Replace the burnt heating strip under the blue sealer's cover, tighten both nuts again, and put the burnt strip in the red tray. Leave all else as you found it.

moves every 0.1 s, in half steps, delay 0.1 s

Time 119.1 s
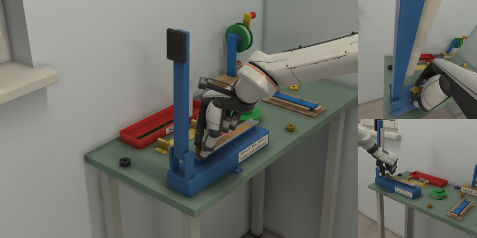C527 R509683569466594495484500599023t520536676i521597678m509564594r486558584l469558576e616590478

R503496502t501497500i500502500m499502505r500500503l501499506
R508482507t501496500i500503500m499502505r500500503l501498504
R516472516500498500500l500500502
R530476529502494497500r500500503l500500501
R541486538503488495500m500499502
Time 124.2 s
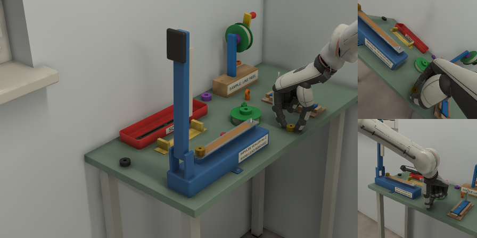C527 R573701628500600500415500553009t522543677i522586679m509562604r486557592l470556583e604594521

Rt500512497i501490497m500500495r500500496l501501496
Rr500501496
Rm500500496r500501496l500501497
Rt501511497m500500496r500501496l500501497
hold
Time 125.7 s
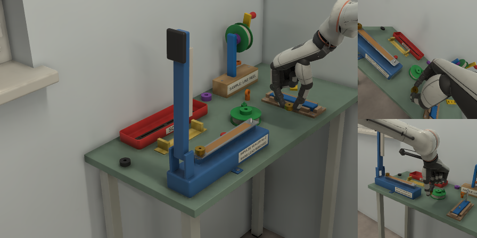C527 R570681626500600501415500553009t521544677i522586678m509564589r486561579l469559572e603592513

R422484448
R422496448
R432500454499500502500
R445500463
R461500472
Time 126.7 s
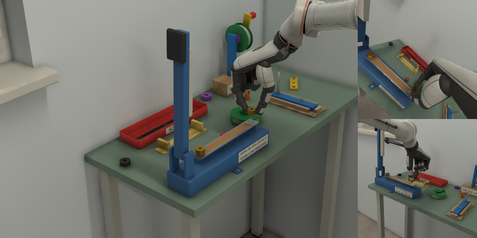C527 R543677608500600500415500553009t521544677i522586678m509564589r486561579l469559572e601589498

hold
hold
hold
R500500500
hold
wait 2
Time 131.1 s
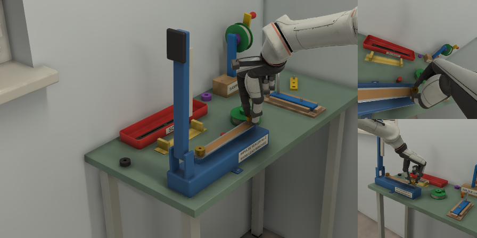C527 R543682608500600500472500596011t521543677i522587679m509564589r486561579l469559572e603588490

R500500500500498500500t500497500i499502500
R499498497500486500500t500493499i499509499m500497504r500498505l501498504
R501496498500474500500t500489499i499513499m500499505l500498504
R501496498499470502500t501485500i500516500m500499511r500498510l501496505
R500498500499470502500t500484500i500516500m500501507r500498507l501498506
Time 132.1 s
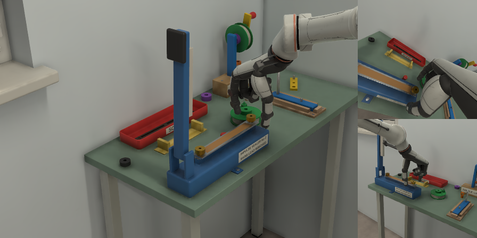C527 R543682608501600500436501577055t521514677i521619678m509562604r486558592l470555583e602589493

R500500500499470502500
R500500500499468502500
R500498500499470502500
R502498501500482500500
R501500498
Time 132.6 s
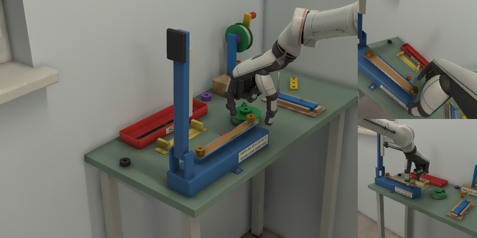C527 R542682608500600500416500555056t521513677i521620678m509562605r486557594l470555585e600589499

hold
hold
hold
R534500478
R564500461
R563498479
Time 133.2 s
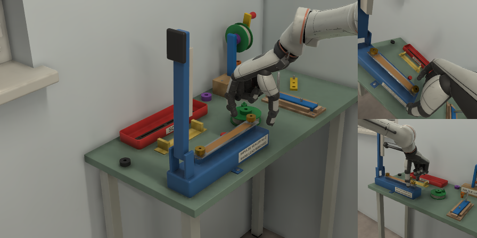C527 R547682605500600500415500553056t521514677i521620678m509562605r486557594l470555585e602589494

R546500504
R544502500i500492500
R541500482i501489500
R517498466i502489500
R489498463i502492500
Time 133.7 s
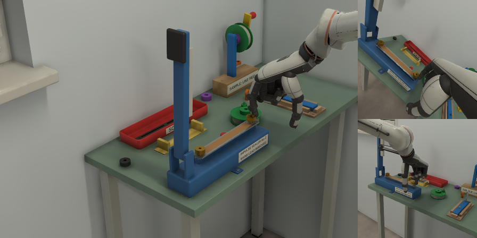C527 R559682603500600501415499553057t521513677i520622678m509562605r486557594l470555585e603588491

R470500469
R462502478i501502501
R456500495i501505501
R461500515i500508501
R483500529i499509500
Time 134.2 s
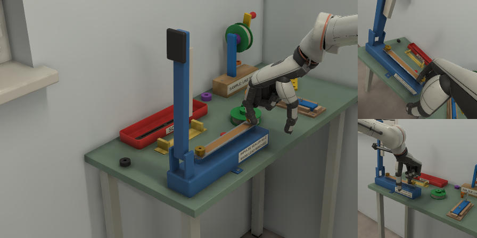C527 R551682597500600500415500553052t521514677i523612678m509562605r486557594l470555585e603588488

R509500536i499509500
R528498535i498505500
R538498527
R545500503i498493500
R542500480i499490500
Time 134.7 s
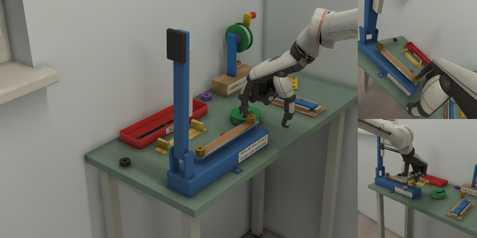C527 R554682604500600500415500552060t521514677i521629678m509562605r486557594l470555585e602589494

R517500466i501488500
R491500464i502491500
R470500469i502497500
R460500477
R456500495i501506500
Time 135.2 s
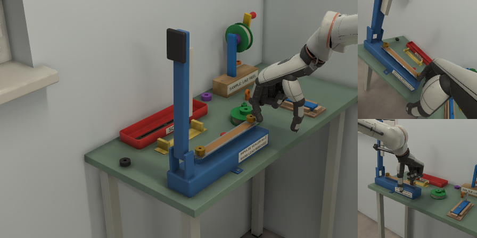C527 R557682598500600501416500554052t521513677i520612677m509562605r486557594l470555585e604588486

R461500515i501509501
R485500530i500511501
R509500536i499510500
R528500535i498506499
R539500525i498499500
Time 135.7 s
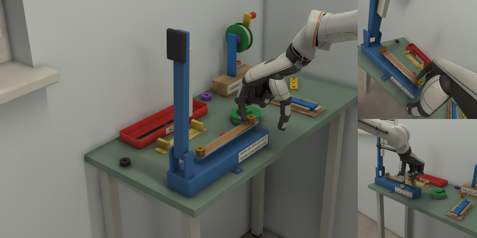C527 R551682602500600500415500552059t521514677i523627678m509562605r486557594l470555585e602589493

R543498502i498493500
R539500481i499490501
R518500469i501488501
R491500464i502491501
R470498469i502495500
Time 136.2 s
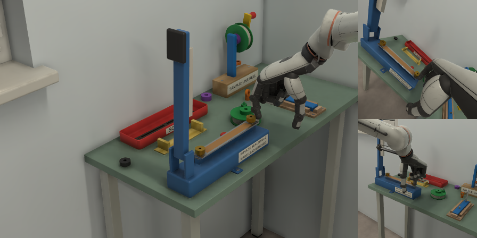C527 R559682601500600501416500553057t521513677i519621678m509562605r486557594l470555585e603588490

R460500474i503501500
R457500494i502505500
R458500513i501509500
R475500515i500510500
R492500507499500502500i499509500
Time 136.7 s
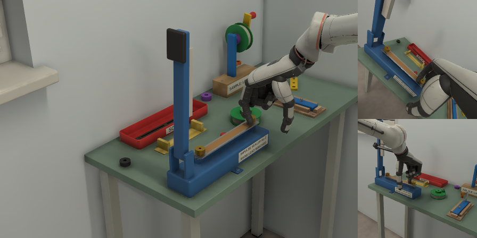C527 R549682598501600500415501553054t521514677i523616678m509562605r486557594l470555585e603588489

Ri499504500
Ri499500500
R502498501i499498500
R508498514
R516498528
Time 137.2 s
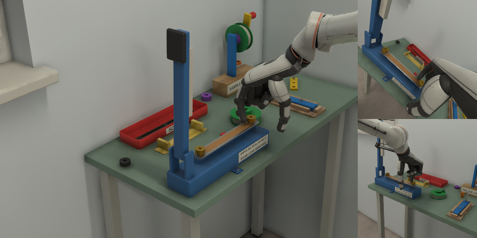C527 R549682599500600500415500553056t521514677i522620678m509562605r486557594l470555585e603588490

R529500530
R539500525
R550500501i499490500
R550500478i500488501
R517500466i502488501
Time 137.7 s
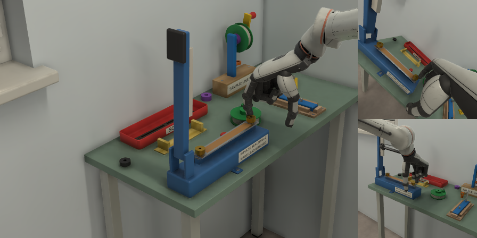C527 R558682604499600500415500553057t521513677i520622678m509562605r486557594l470555585e603588491

R482498467501500498500i501497500
R461500468i500503500
R455500474i500506500
R453500498i500510500
R458500524i500511500
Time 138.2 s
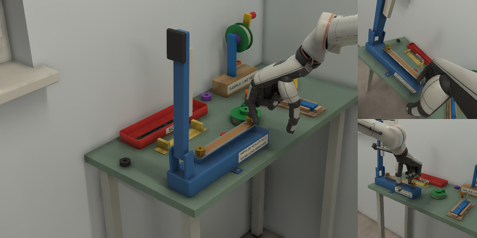C527 R552682596500600500415500553054t521514677i521616678m509562605r486557594l470555585e604588487

R490500533
R523500532i501500500
R540498530i500497500
R546498524
R548500500i499489500
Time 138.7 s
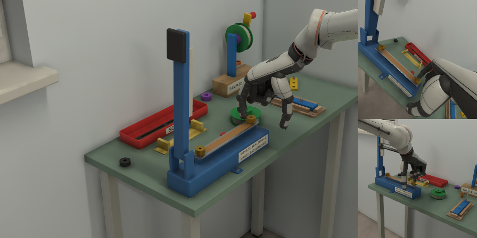C527 R554682604500600500415500553060t521514677i521628678m509562605r486557594l470555585e602589494

R542500476i500489500
R511500465i501493500
R481498466i501500500
R461500468i500503500
R456500477i500506500
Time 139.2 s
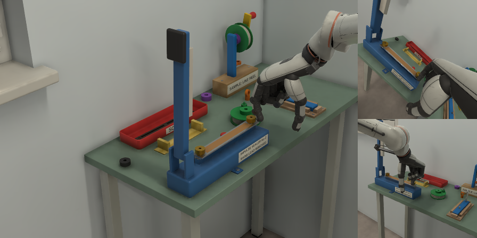C527 R557682598500600500415500553053t521513677i521613677m509562605r486557594l470555585e604588486

R453500498i500510501
R459500523i500511501
R490500533
R523498532i500500499
R540498530i500498500
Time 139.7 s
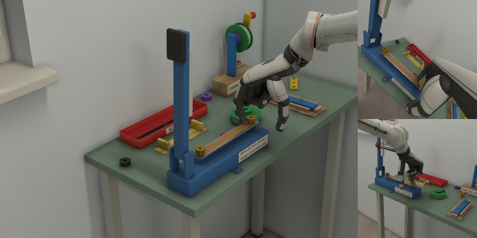C527 R549682600501600500415501553057t521514677i521622678m509562605r486557594l470555585e603588491

R545500526i499493500
R548500500i499489500
R542500476i500489500
R512498463i501493500
R481498466i501500500
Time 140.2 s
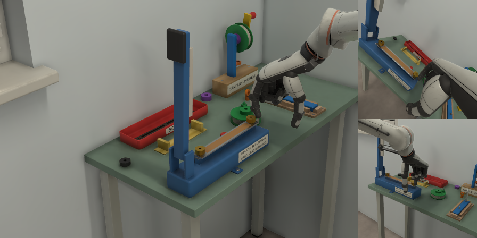C527 R560682603499600500415499553055t521513677i521618678m509562605r486557594l470555585e603588491

R461500468i500503500
R454500476
R450500499i500510501
R451498529i500511501
R456502555i500505500
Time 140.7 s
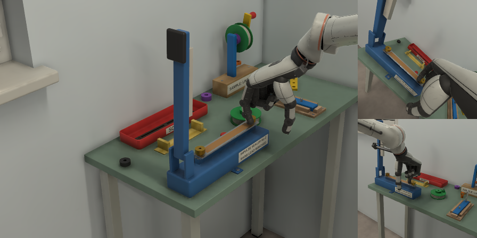C527 R549682597500600500415500553056t521514677i521620678m509562605r486557594l470555585e603588490

R465504565i500499500
R479502544
R494500515i500498500
hold
hold
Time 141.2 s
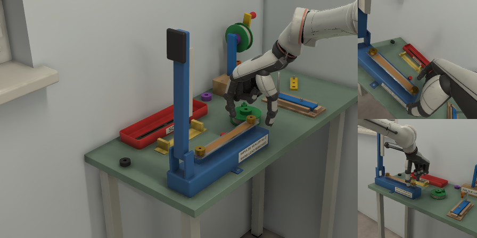C527 R543683608500600499415501553056t521514677i521620678m509562605r486557594l470555585e600589499

R502498501502490501500t500505500i500496500
R500498500502480501500
R500500500500478500500t500505500i500496500
R501500498500478500500t500504500i500495500
R501500498499478502500t500504500i500495500
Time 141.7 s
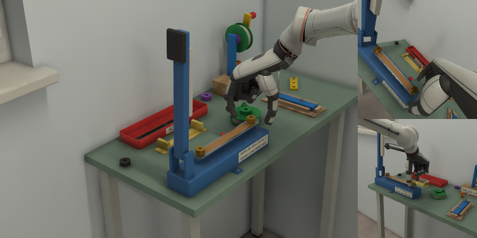C527 R543683608500600501409500541049t521519677i521616678m509562605r486557594l470555585e600590503

R500498500499480502500t500504500i500495500
R500498500500488500500t500504500i500495500
Rt500504500i500495500
R501500498t500504500i500495500
Rt500504500i500494500
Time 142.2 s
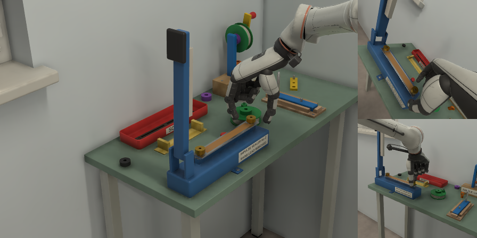C527 R543683608499600501404499530040t521524677i521608678m509562605r486557594l470555585e599590506

Rt500504500i500494500
Rt500505500i500494500
Rt500505500i500494500
Rt500504500i500494500
Rt500504500i499494500
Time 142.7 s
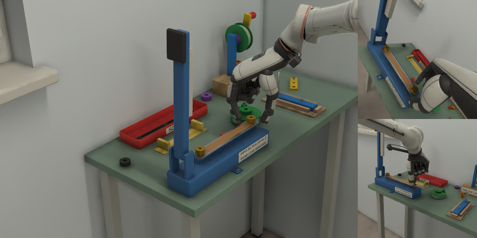C527 R543683608499600501405499530028t521531677i522599678m509562605r486557594l470555585e599590506

Rt500504500i499494500
Rt500504500i500494500
Rt500505500i501493500
Rt500505500i501493500
Rt500505500i501493500
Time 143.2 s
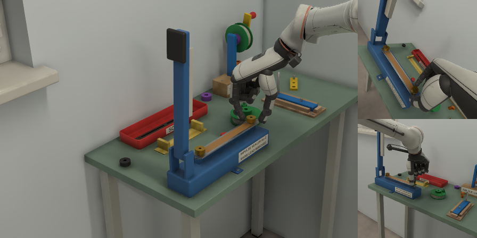C527 R543683608499600501405499530018t521537677i522590679m509562605r486557594l470555585e599590506

Rt500505500i500498499
Rt500505500i500499499
Rt500505500
R501498498500504500500t500504499i501493499r500500499
R501498498500524500500t501512496i503484495m500500496r500501496l500501497
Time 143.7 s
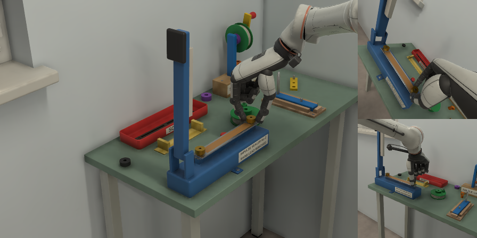C527 R543683608500600501405499530010t522543677i522587679m509562605r486557594l470555585e599590506

R501498498500548500500t502520494i504476492m500499495r500500496l501500496
R501498498500556500500t503522493i504475491m500500495r500500496l501500496
R501498498502556501500m500500495r500500496l501501496
R503498499503552499500m500500496r500500496l501501496
R502498497501546498500m500500496r500501496l500501497
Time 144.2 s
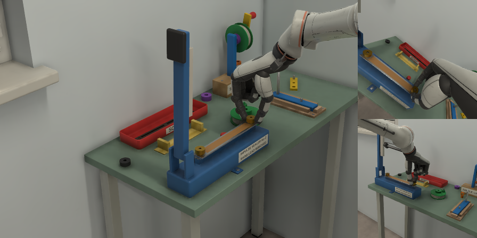C527 R543683608499600500423500564007t519545676i523585678m509562599r486557589l470556580e601589496

R502498497501544498500t506521493m500500496r500501496l500501497
R501498498501542498500m500500496r499501496l500501497
R501498498503540499500m500500496r499501496l500501497
R502498497501540498500m500501496l500501497
R502496497501542498500
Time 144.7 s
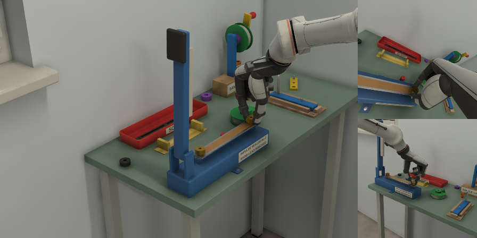C527 R543683608499600500459499591007t518545676i524585678m509562592r486558582l469558574e603588490

R501496498501544498500t509521494m500502498r500502498l500501499
R503496499500538500500
R503496499501522498500
hold
Rt510522493r499501499
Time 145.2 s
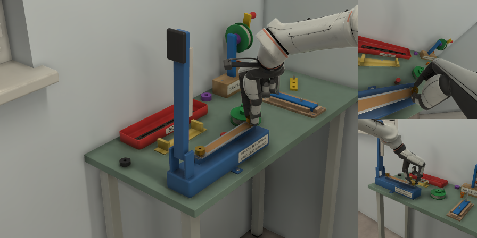C527 R543683608499600501487499599008t518545676i524585678m510564589r486560580l469559572e603588490

hold
Rt507515496i501485495r500501500
Rt501503499i500496499r501500500
Rt500499500i500501500
Rt500499500i500501500
R501496498t500498500i500501500
Rt500498500i500501500
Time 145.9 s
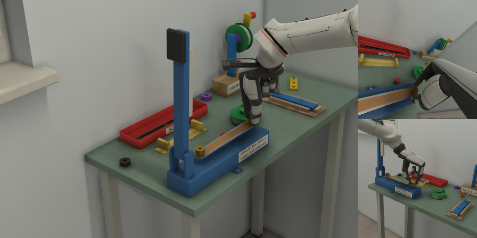C527 R543683608500600501488499599011t517543676i524588679m510564589r486560580l469560572e603588490

Rt501493500i499508499m500500503r499499502l500499502
Rt502490501i498513499m500498509r499499505l501497507
Rt503493500i498510499m500499506r500498505l500498505
Rt503497500i499504500m499500508r500498509l501497505
R501496498t502499500m499499508l501498504
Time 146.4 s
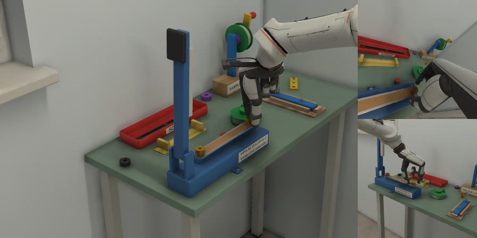C527 R543683608500600501488499599026t520534676i522600678m509563597r486558585l469557578e603588490

R501484498t501494500i500505500m500498506r500499506l502498504
R501468498t500488500i499511500m500499504r500500503l501500502
R506448497t500484500i499515500r500500503l501500502
R514434492i500512500
R528426484l500501502
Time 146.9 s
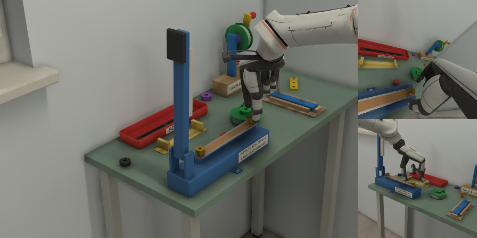C527 R544674607500600501488499599046t521520676i521613678m509561605r486557593l470555583e605588486

R539426476m500500501
R539434476
R532448481
R523464488
R516478493
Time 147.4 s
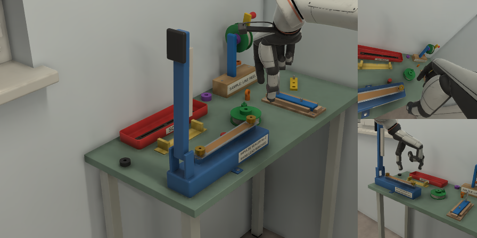C527 R552658602499600501488499599052t521516676i521617678m509561606r486557594l470556585e609589477

hold
R501498498
hold
hold
hold
